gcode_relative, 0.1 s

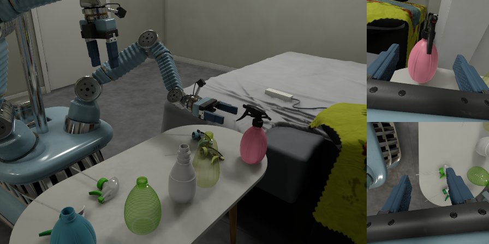R 438 -21 341, 10 4 -99, 99 10 10, 61. L 716 281 143, 100 -4 0, -4 -100 0, 94. Camera 1084 -585 571, -48 75 -45, 83 56 4

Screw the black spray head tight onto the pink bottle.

M2
